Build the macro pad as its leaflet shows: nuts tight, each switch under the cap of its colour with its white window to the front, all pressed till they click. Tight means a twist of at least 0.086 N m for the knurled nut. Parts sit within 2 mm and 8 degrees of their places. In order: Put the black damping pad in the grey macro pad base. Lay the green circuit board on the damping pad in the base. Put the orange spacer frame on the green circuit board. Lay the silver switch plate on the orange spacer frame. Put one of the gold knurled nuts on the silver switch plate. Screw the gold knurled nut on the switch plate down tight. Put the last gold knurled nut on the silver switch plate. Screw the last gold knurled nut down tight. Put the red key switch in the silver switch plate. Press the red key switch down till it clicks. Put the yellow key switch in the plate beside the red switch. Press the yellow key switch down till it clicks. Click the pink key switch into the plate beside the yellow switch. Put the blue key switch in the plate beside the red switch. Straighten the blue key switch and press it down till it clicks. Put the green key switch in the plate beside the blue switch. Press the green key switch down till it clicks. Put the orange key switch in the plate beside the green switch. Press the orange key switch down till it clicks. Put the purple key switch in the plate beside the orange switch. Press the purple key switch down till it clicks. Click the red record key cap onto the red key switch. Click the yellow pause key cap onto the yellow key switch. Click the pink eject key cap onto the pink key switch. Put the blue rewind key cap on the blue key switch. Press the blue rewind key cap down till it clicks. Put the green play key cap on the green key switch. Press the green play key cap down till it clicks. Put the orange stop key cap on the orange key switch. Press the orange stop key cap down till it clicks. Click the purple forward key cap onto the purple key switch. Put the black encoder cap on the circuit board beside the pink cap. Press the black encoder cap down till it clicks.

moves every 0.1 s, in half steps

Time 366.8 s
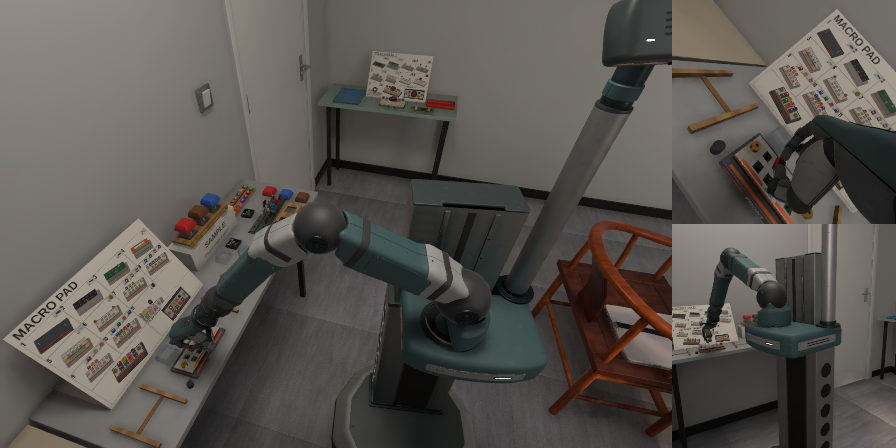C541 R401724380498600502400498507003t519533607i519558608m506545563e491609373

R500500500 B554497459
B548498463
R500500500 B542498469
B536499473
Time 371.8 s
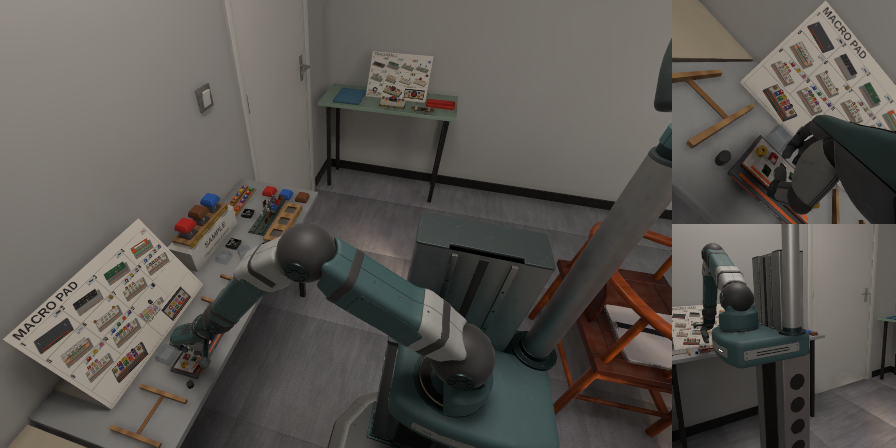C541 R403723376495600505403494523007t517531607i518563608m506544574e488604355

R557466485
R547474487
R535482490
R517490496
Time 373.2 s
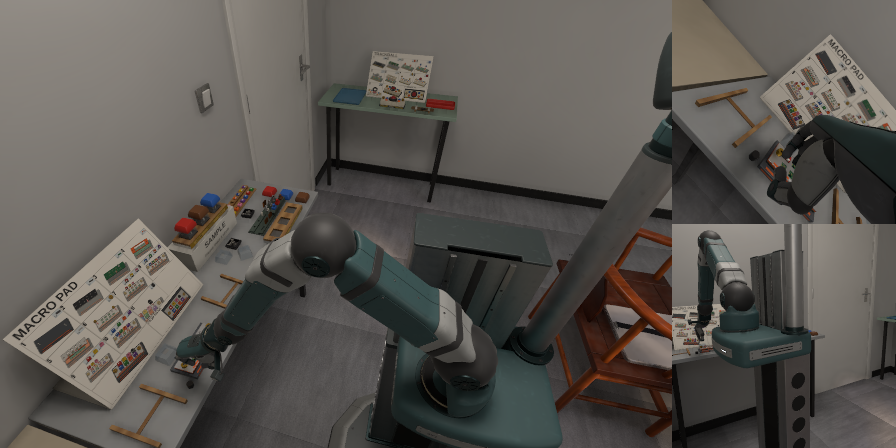C541 R412717360495600504401494515007t517531607i518563608m506544574e494595347

B500500569
R500500500 B500500569
B500500563
B500500552
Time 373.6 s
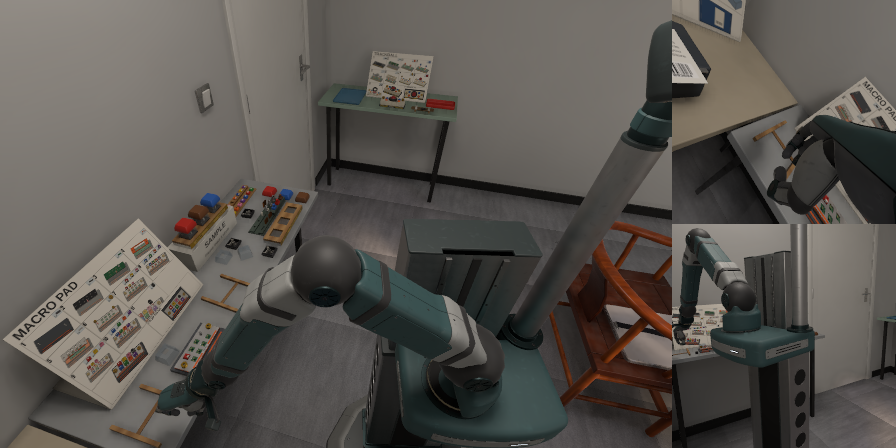C541 R413717331494600503400494496007t517531607i518563608m506544574e496595334

B500500536
B500500518
R500498500 B498500504
R500498503 B494500498
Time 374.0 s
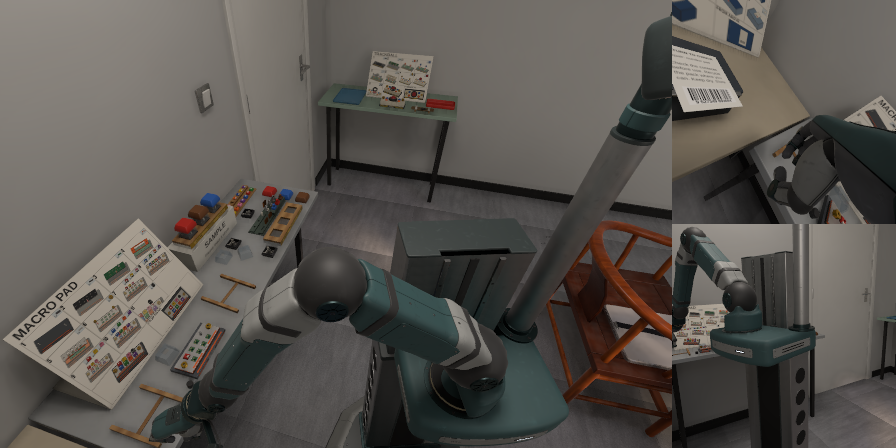C541 R414717321494600503401494489007t517531607i518563608m506544574e497595330

R500500503 B488500497
B482500496
B476500496
B471500495
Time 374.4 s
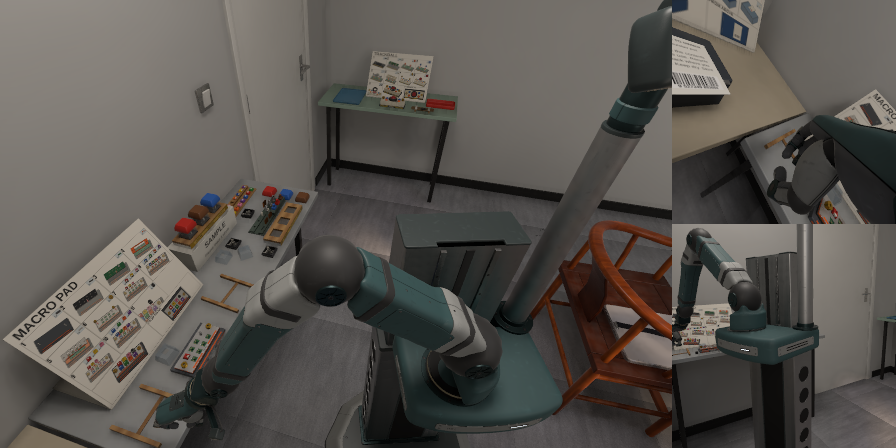C541 R414717329494600503401494490007t517531607i518563608m506544574e497595338

B466500495
B460500494
B455500494
B450500493
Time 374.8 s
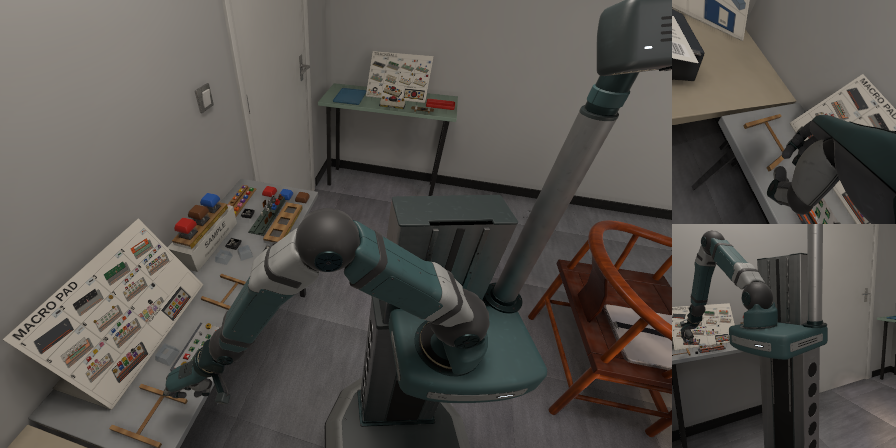C541 R413717344494600503401494491007t517531607i518563608m506544574e496595354

B446501492
B443501492
B439501494
B435500494
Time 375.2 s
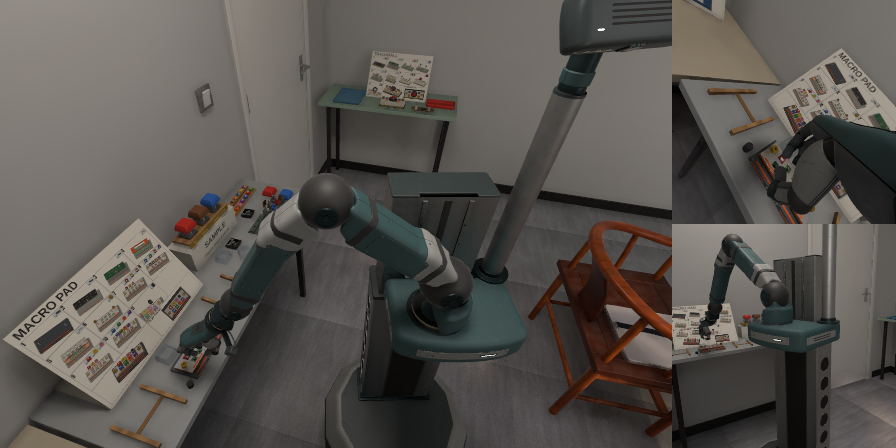C541 R412717374494600503400494493007t517531607i518563608m506544574e495595379

B432500493
B429501491
B426501490
B425501492
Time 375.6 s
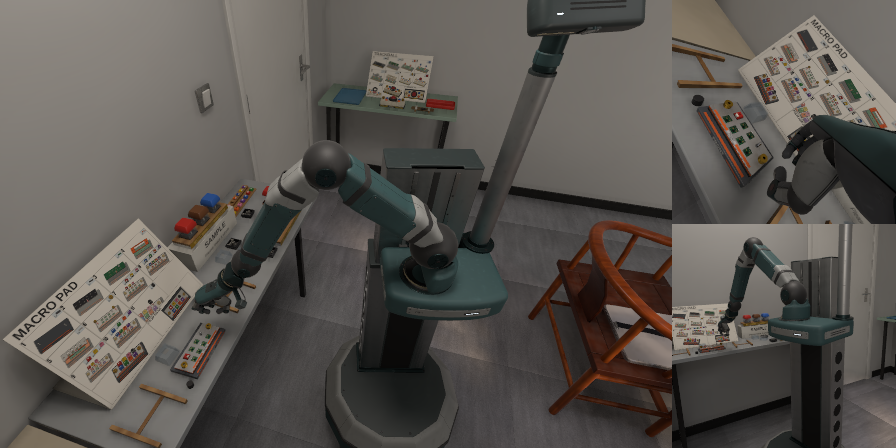C541 R411717403494600503400494496007t517531607i518563608m506544574e494595410

B423501492
B423501491
B422501492
B422501492
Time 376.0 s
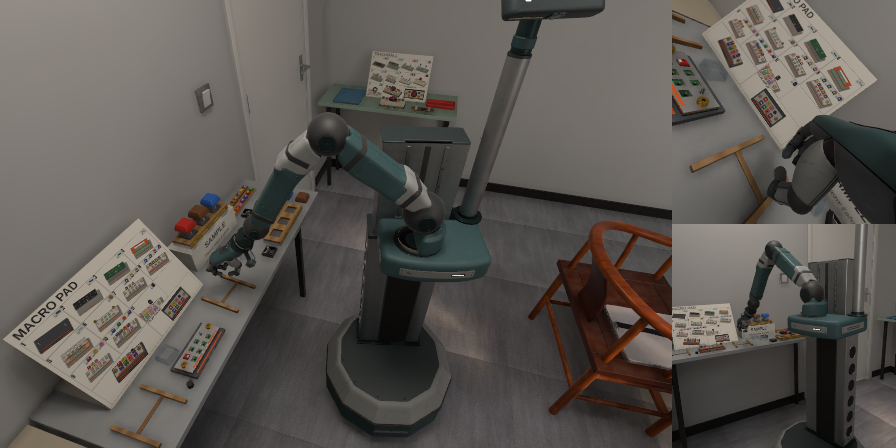C541 R411717438494600503400494498007t517531607i518563608m506544574e495595444

B422501491
B422501491
B423501492
B425500492
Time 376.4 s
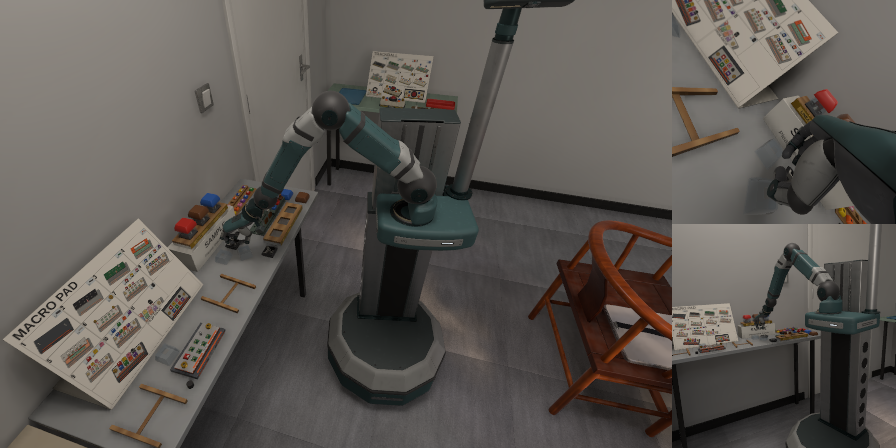C541 R413717479495600504400494501007t517531607i518563608m506544574e496595478

B427500492
B430501491
B432501490
B435500493
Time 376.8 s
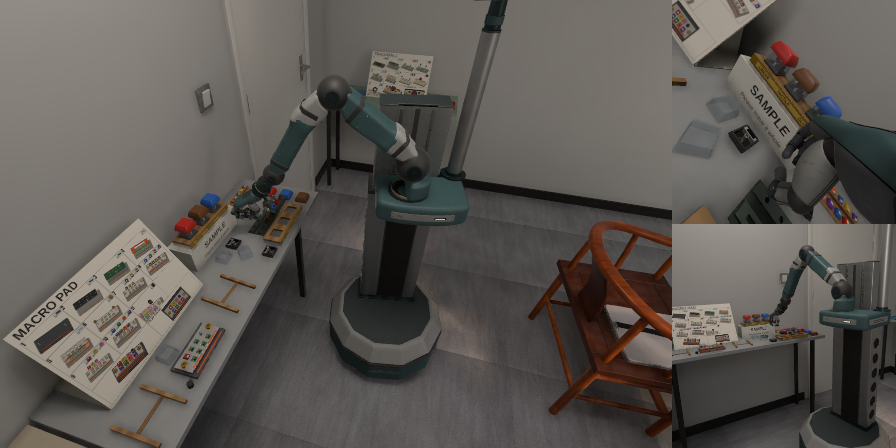C541 R415717512495600504400494504007t517531607i518563608m506544574e498595509

B439500494
B443500492
B447501492
B451500494
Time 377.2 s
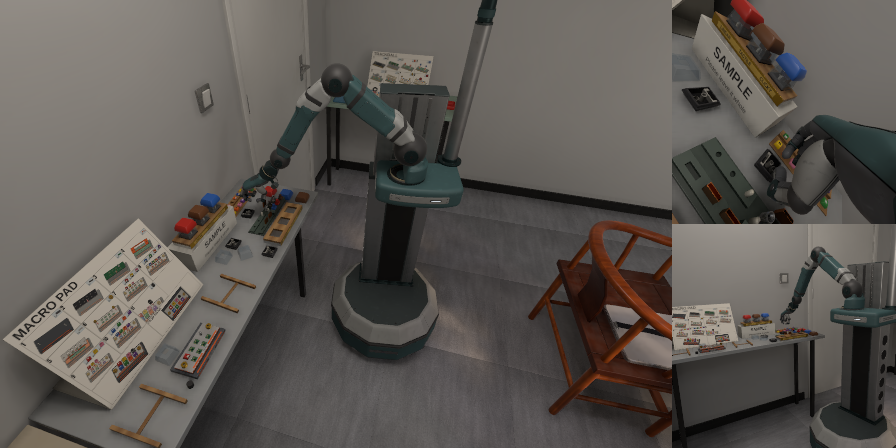C541 R417717536495600504400494505007t517531607i518563608m506544574e500595534

B456500496
B460500496
B466500495
B471500496
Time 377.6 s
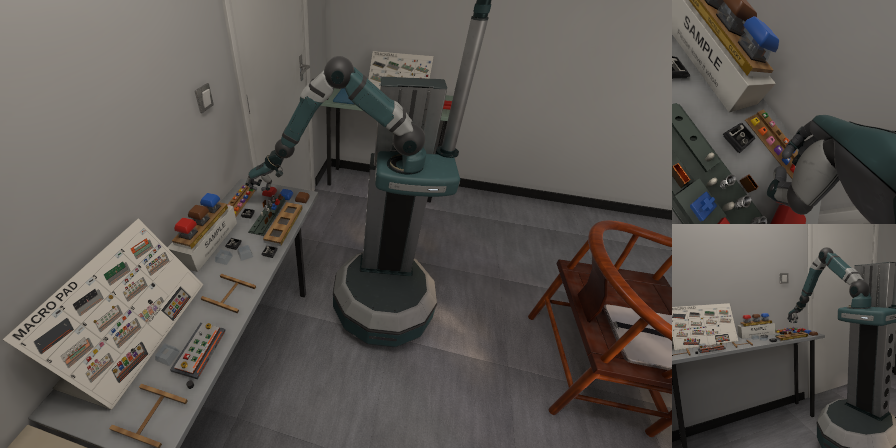C541 R419717558495600504400494507007t517531607i518563608m506544574e502595552

B477500497
B483500497
B488500498
B494500499
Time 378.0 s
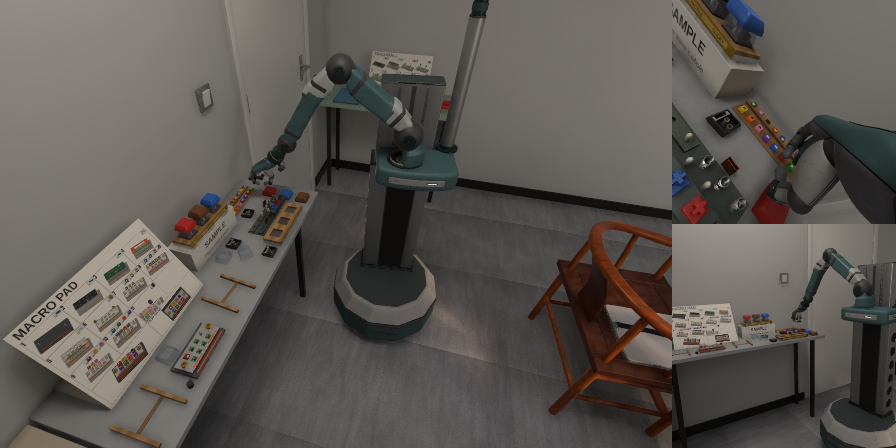C541 R420717567495600504400494508007t517531607i518563608m506544574e503595560

hold
hold
hold
hold
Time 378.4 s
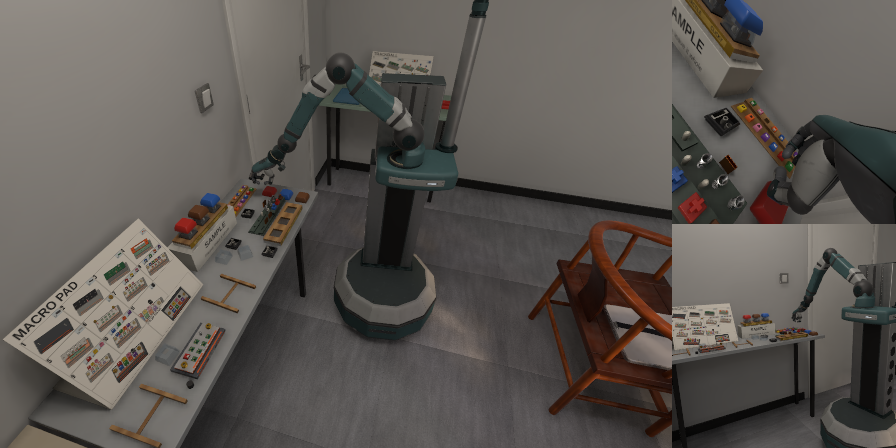C541 R420717567495600504400494508007t517531607i518563608m506544574e503595560

R485504508500502500500
R466510519497506500500
R449516530496510502500
R437520538494512501500
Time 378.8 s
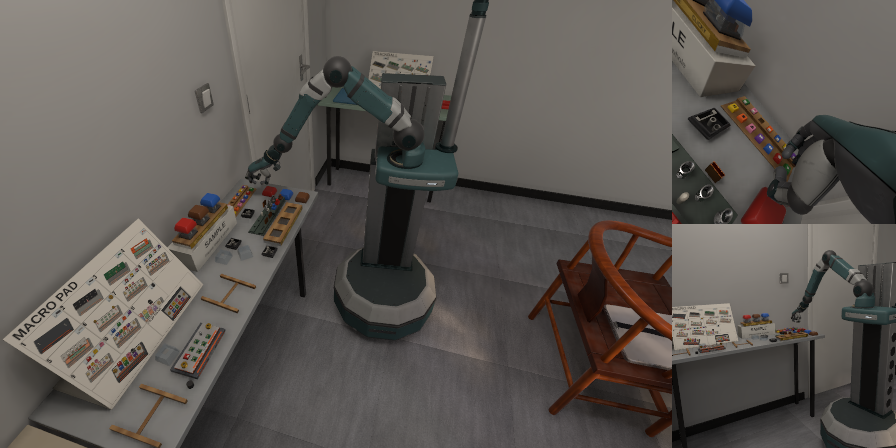C541 R414719570495600503401494512007t517531607i518563608m506544574e500599562

R426520545494514501500
R423522548495514503500
R429530545495512503500
R442536535496510502500
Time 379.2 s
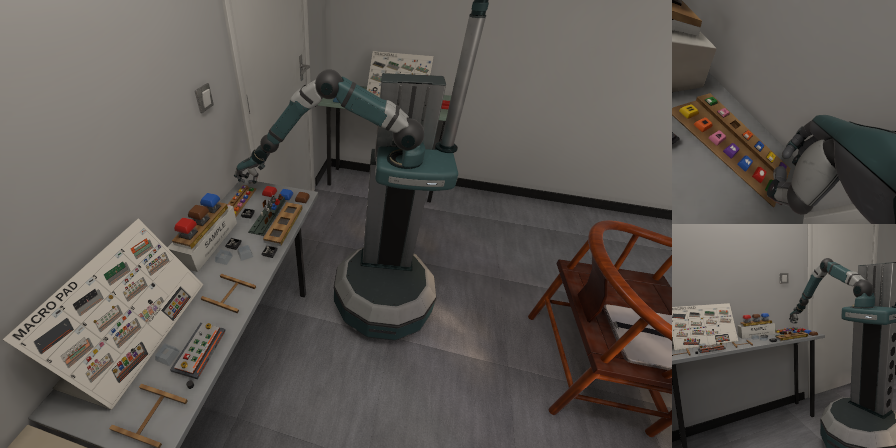C541 R399724579494600499402495521007t517531607i518563608m506544574e492611566

R465538523
R484534513500502503500
R496520505
hold
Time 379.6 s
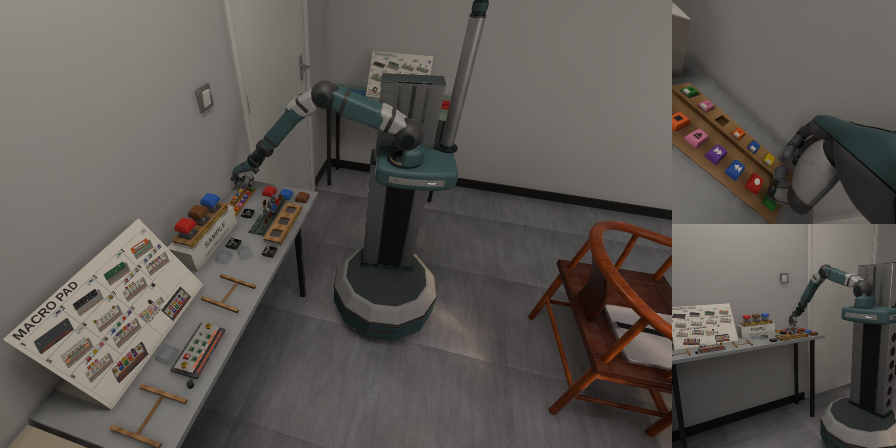C541 R394731582494600498403495523007t517531607i518563608m506544574e489620568

hold
hold
hold
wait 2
R491510489497502500500
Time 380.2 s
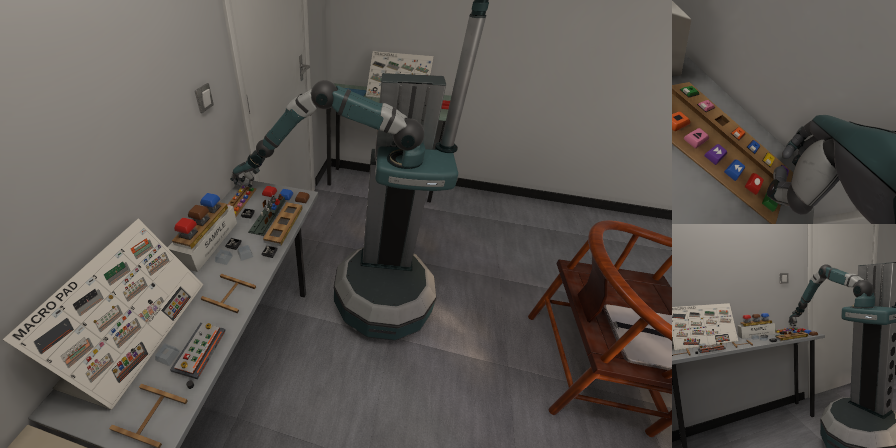C541 R394731582493600498403494523007t517531607i518563608m506544574e489620568

R480518481496502502500
R483524483
R492522494
R500512500500500500500
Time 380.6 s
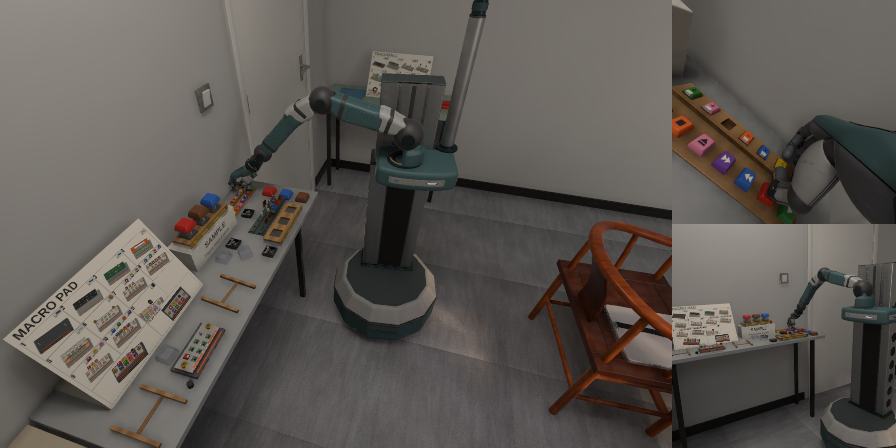C541 R391735580493600496403494524007t517531607i518563608m506544574e487624567

R500504500
hold
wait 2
Rt500505500i500495500
hold
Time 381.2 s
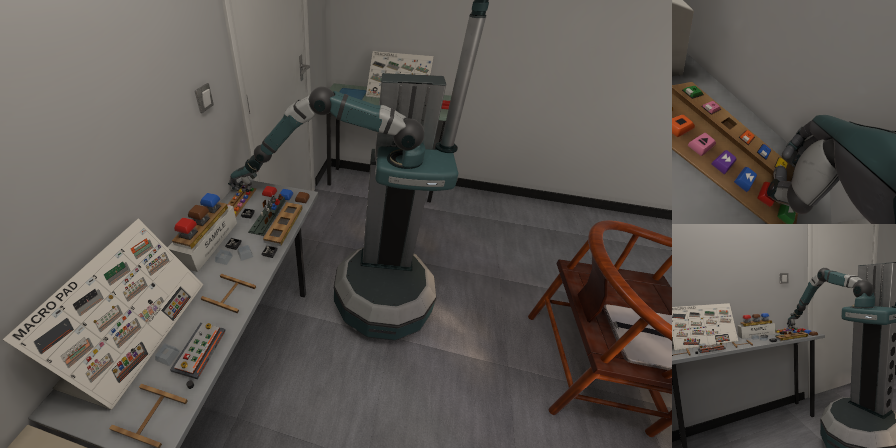C541 R391735579493600496403494524004t517533607i518561608m506544574e487625567

Ri500495500
Rt500498499i500499499
Rt501502497i501496497m500500499
R500502500t501505496i501493496m500500497
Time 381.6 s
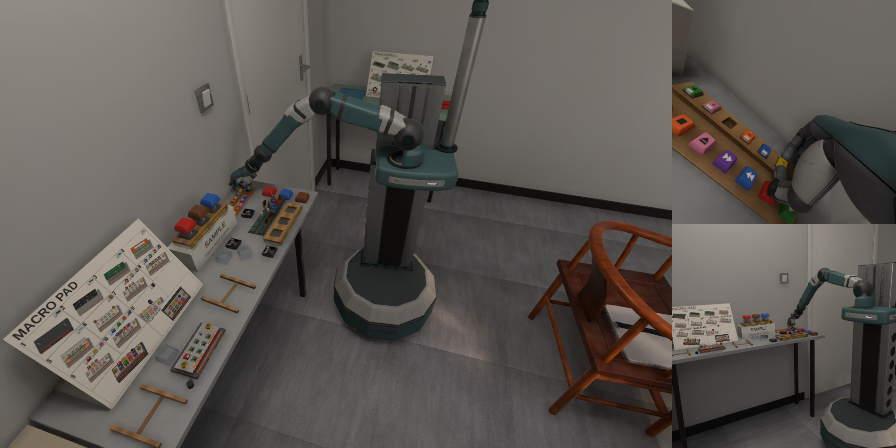C541 R391736580493600496403494524003t518533606i518559608m506544573e487625567

Rt501508496i502492496
Rm500500497
R500494500t501509496i502491496m500500497
R500486500m500500497
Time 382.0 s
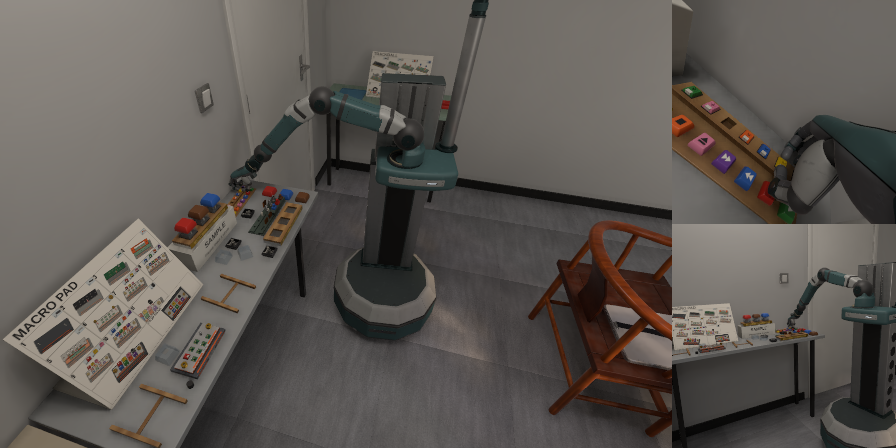C541 R391735580493600496403494524003t518533606i519559608m506544569e487625567

R500474500m500500497
R500462500
R500458500m500500497
R500460500
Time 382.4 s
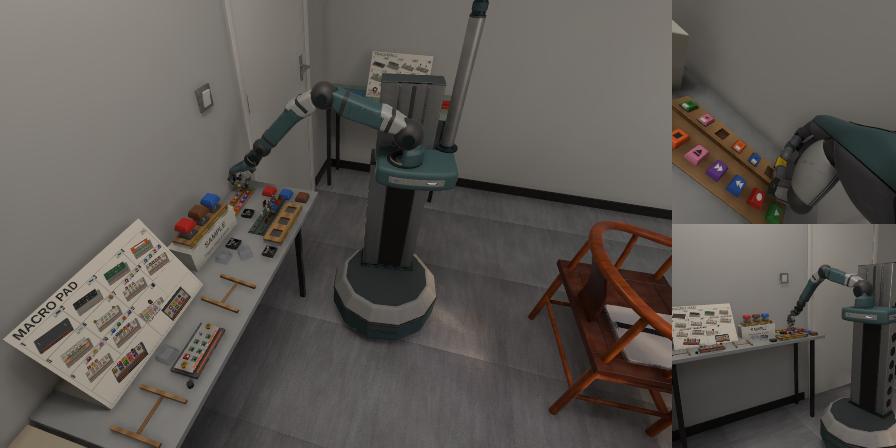C541 R391727580493600496403494524003t518533607i519559608m506544566e489620566

R500472500
Rm500501498
hold
R500500500
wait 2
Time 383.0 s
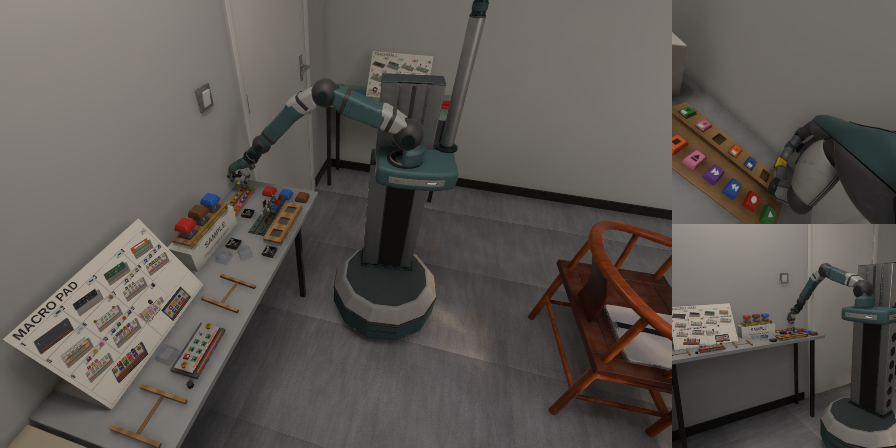C541 R391725580493600496403494524003t518533607i519559608m506545564e490618566

R521496497
R542490493
R566484490
R581482487
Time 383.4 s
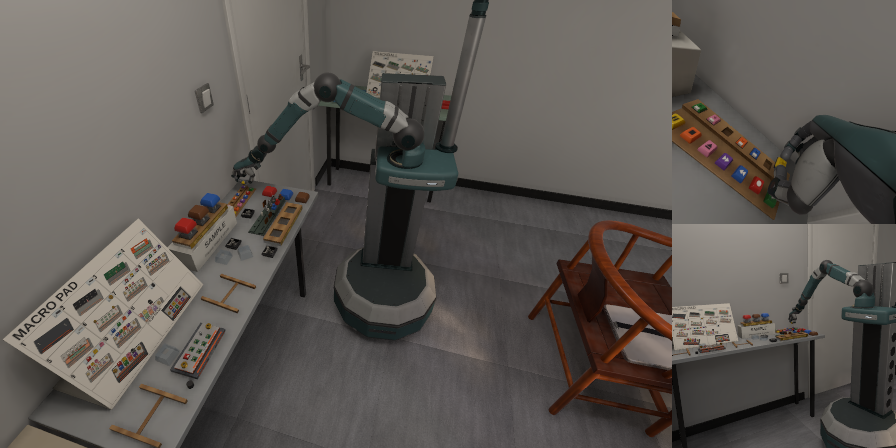C541 R398723578492600496403494524003t518533607i519559608m506545564e493611566

R590482486
R592480486
R592482486
R586482488498502499500
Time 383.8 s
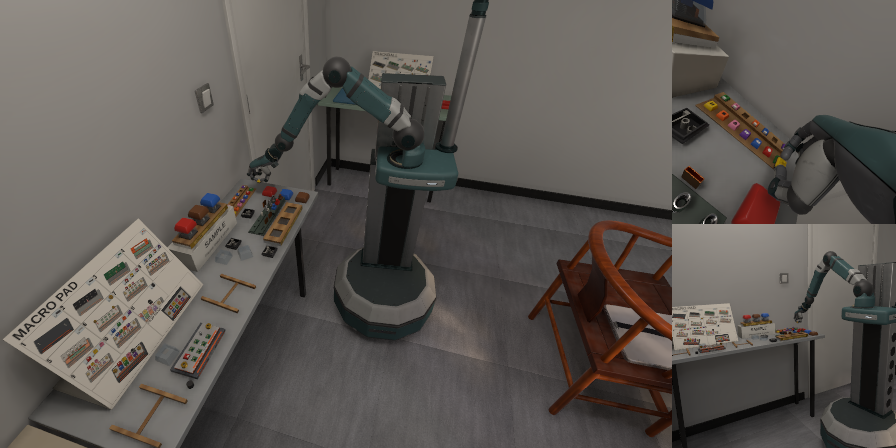C541 R417719576492600497403493524003t518533607i519559608m506545564e501598565

R569486490
R548490493
R525496495
hold
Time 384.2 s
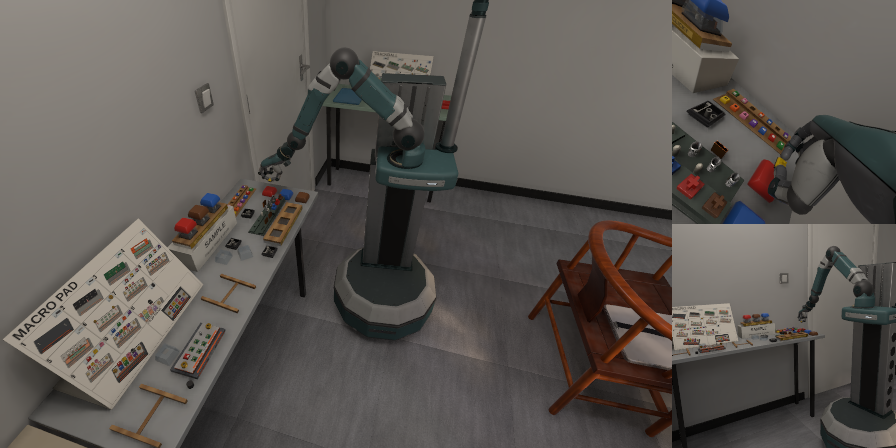C541 R428717574492600496403493525003t518533607i519559608m506545564e506592564

hold
hold
hold
hold
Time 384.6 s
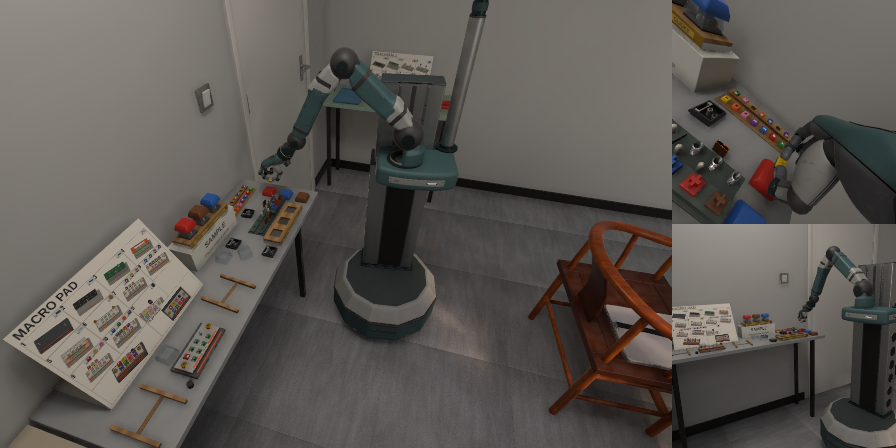C541 R428717574493600496403494525003t518533607i519559608m506545564e506592564

B503500500
B508500499
B515500499
B521500499
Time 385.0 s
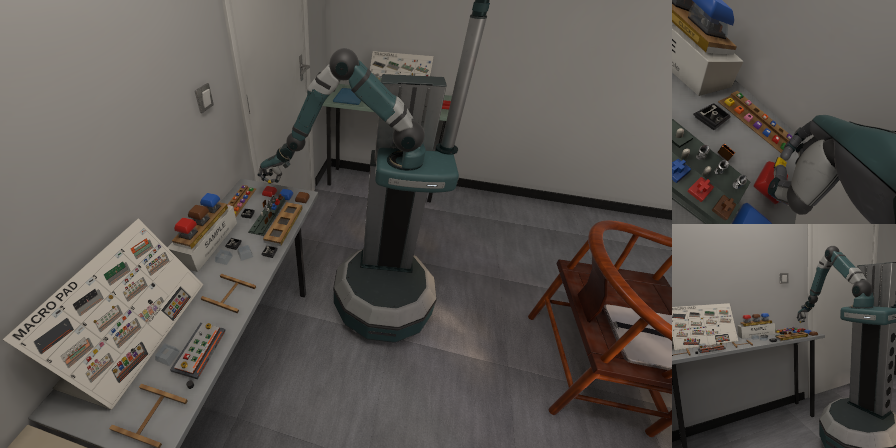C541 R427717571493600496403494525003t518533607i519559608m506545564e506592561

B527500498
B533500498
B539500497
B544500497
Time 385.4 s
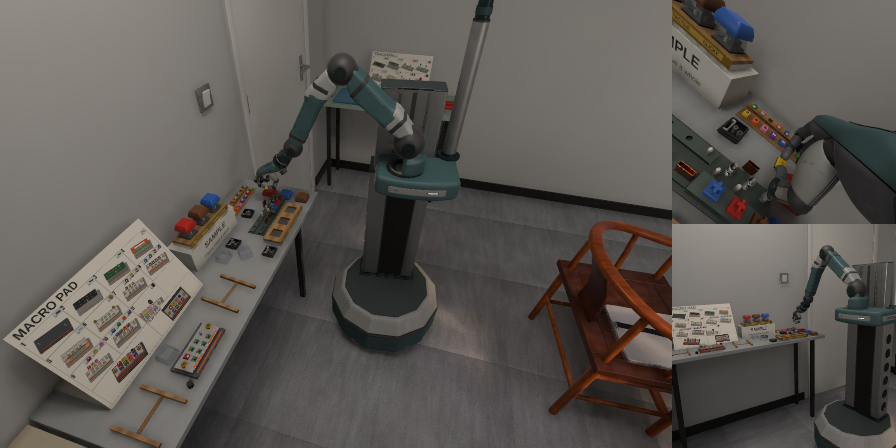C541 R425717557493600496404494526003t518533607i519559608m506545564e504592548

B549500497
B554500497
B559500496
B562500496
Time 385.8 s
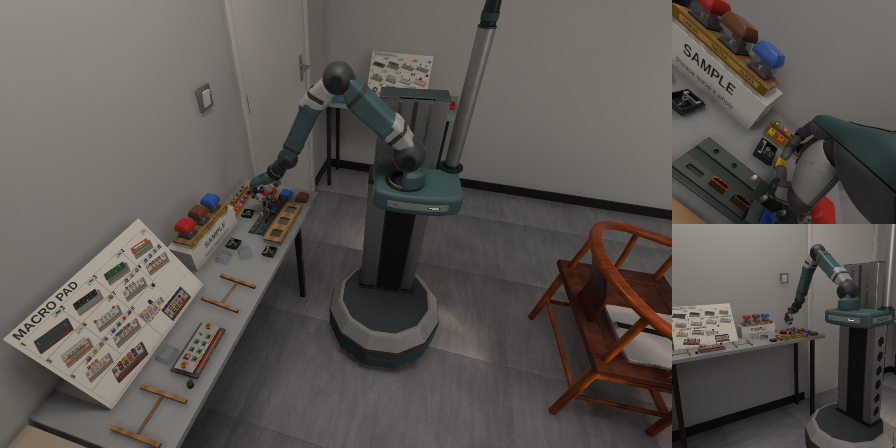C541 R423717539493600496404494527003t518533607i519559608m506545564e501592527

B566500496
B569500495
B571499495
B573499495
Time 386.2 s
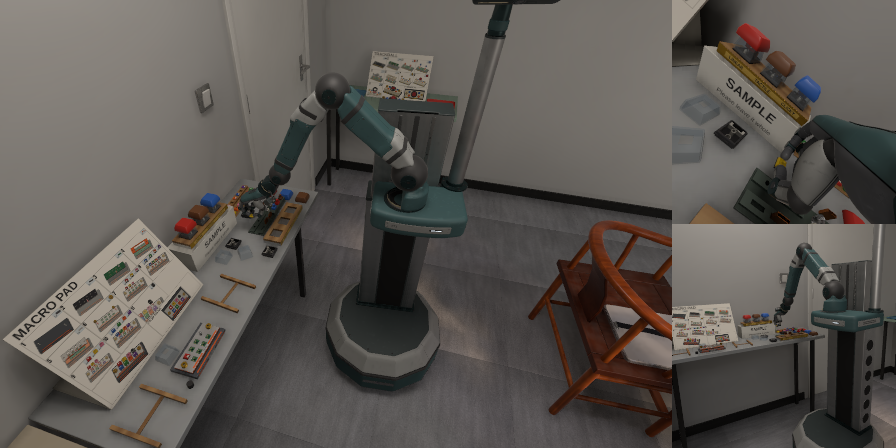C541 R418717509493600496404494528003t518533607i519559608m506545564e497592500

B575500496
B577500497
B578500495
B578499495
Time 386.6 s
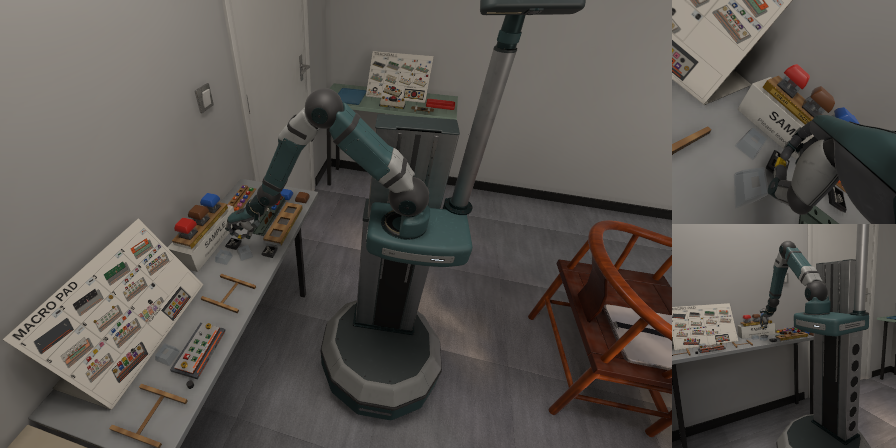C541 R413717479492600496405494529003t518533607i519559608m506545564e492592470

B578499495
B576500496
B575500497
Rt502510495m500500499 B573500496
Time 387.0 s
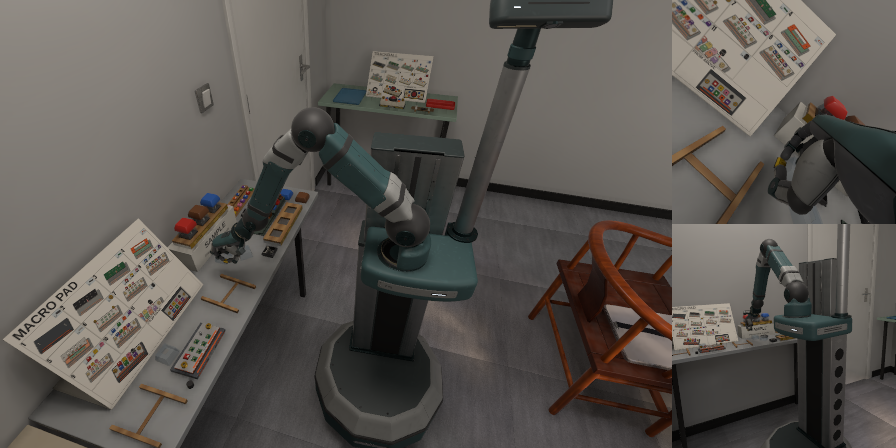C541 R407717450492600496405494531003t518533607i519559608m506545564e486592439

B571499495
B568500495
B565500496
B561500497
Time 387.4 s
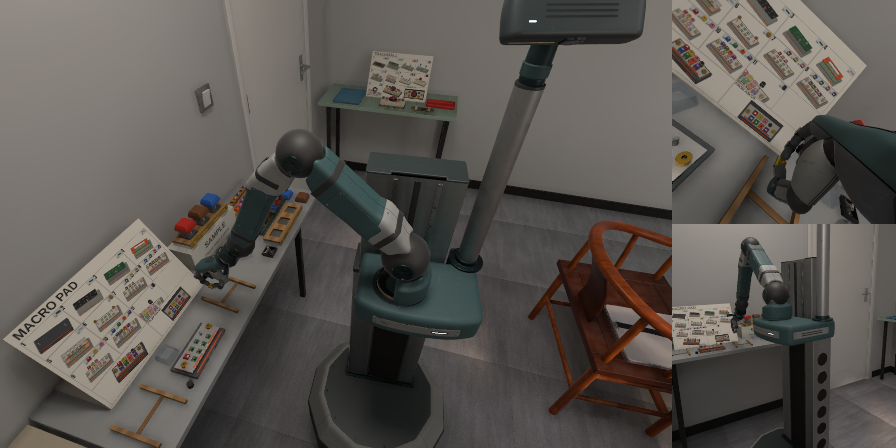C541 R403717427492600497405494531003t519533607i519559608m506545563e481592412

B557500496
B552500497
B547500497
B542500497
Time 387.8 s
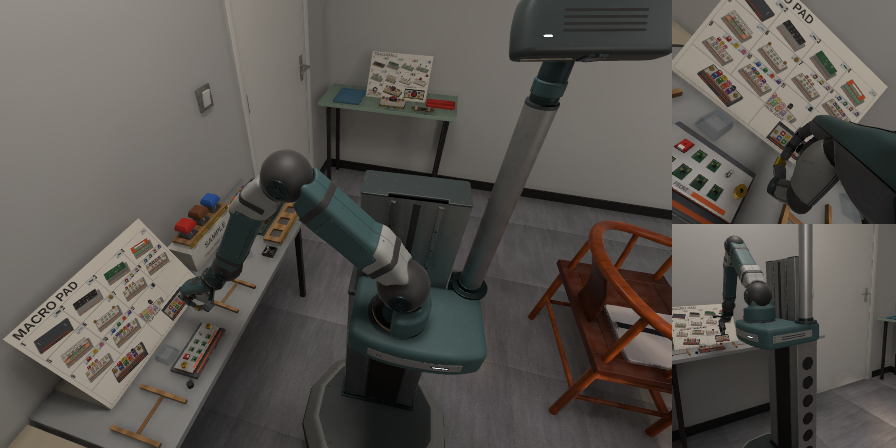C541 R398717405492600497406494532003t519533607i519559608m506545563e476592391

B537500497
B531500498
B525500498
B518500499
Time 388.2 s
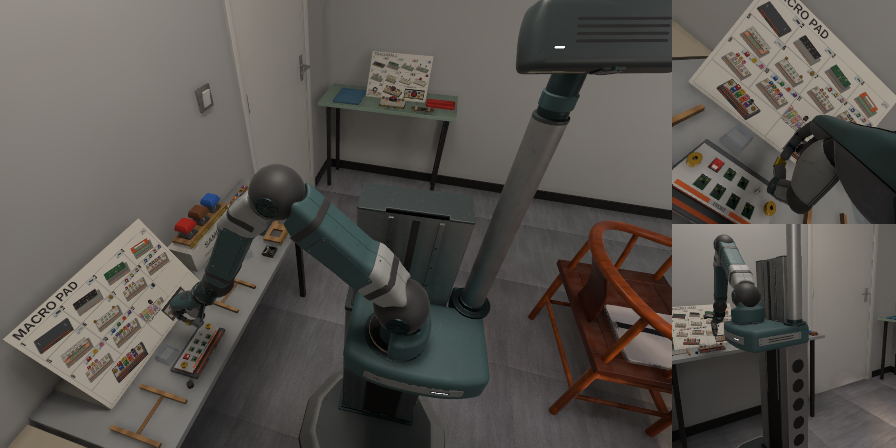C541 R396717394492600497406494533003t519533607i519559608m506545563e474592378

B512500499
B506500500
hold
hold
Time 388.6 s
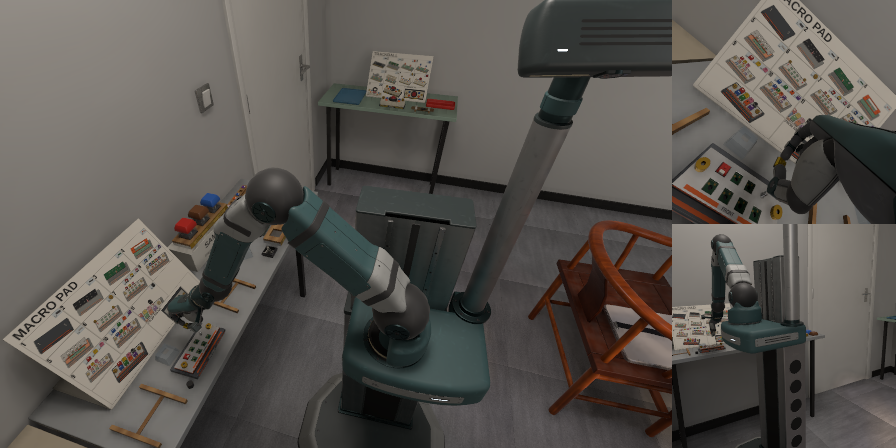C541 R395717392492600497406494533003t519533607i519559608m506545563e473592375

R503512487498498499500
R506524471498496496500
R506538461498492496500
R506546458498492496500
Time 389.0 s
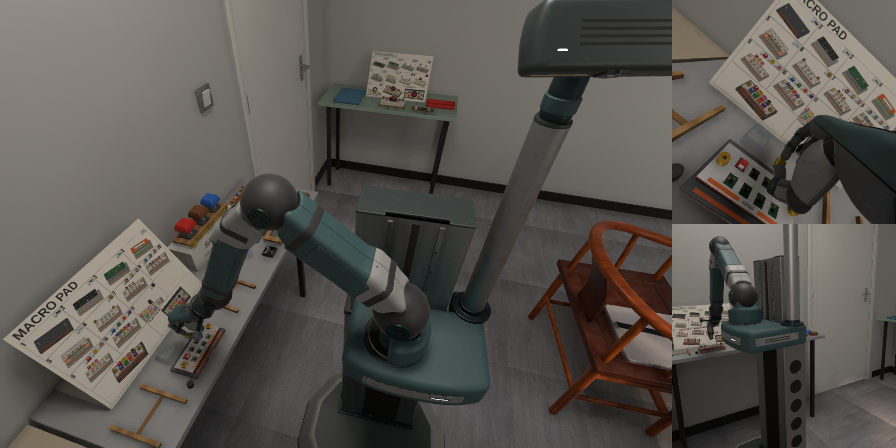C541 R397723386495600496405496530003t519533607i519559608m506545563e470594374

R504546470498494496500
R501538483
R501522493
hold
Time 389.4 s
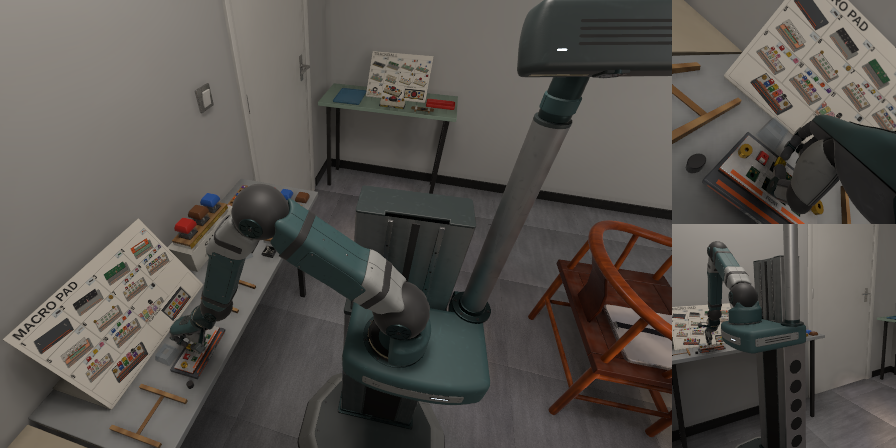C541 R397729383497600495404498528003t519533607i519559608m506545563e466599373

hold
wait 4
R500506500500498500500
R500512500501498498500
R500512500
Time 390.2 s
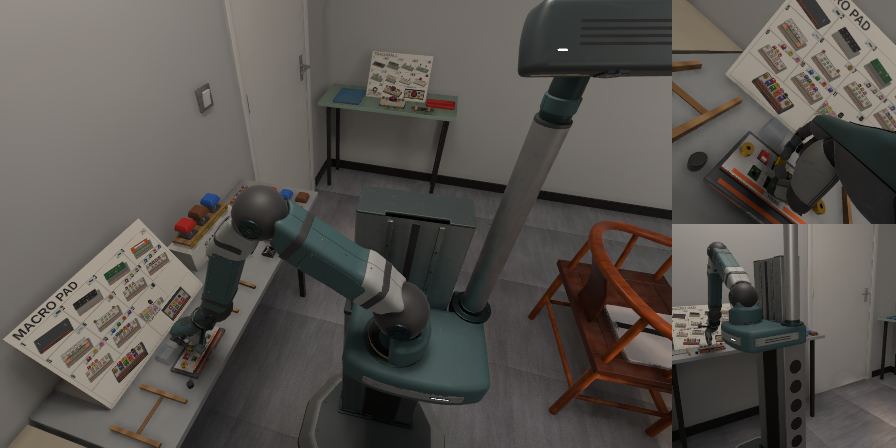C541 R397731383497600495404498527003t519533607i519559608m506545563e466600373

R500508500
hold
hold
hold
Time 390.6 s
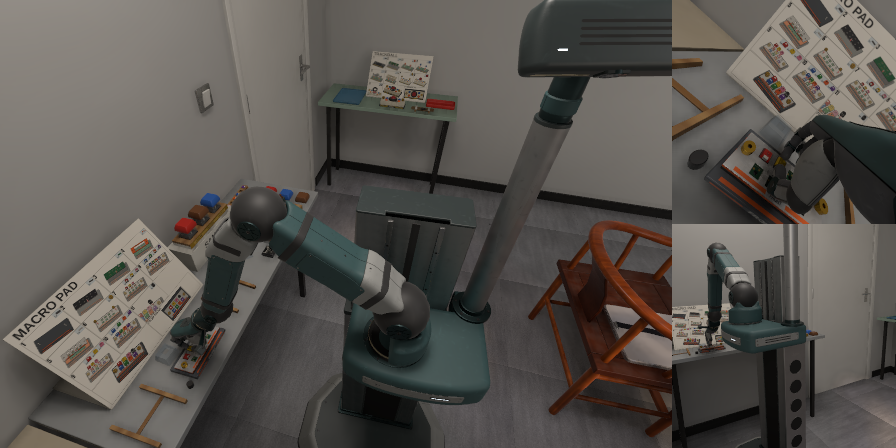C541 R397731383497600495404498527003t519533607i519559608m506545563e465600373

hold
Rt500507496i500494497
Rt500502499i500498499
Rt500499500i500501500
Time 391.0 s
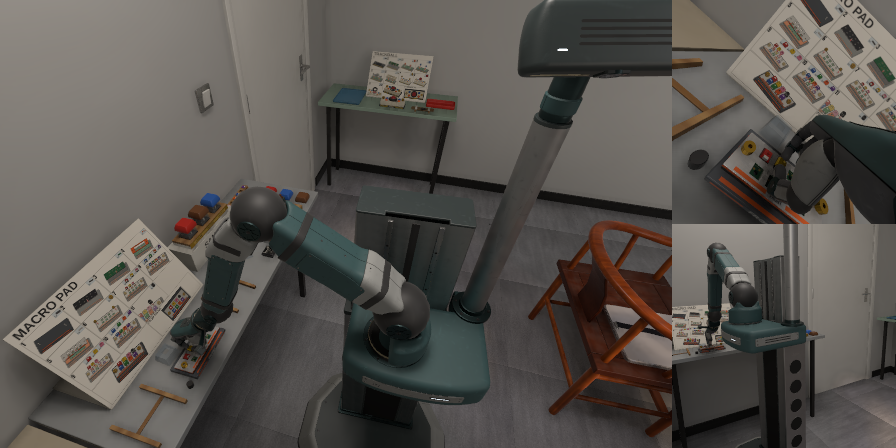C541 R397731383497600495404499527004t519533607i519559608m506545563e465600373

Rt500498500i500502500
Ri500502500
Rt500499500i500503500m500500501
R501498498i500502500m500499505
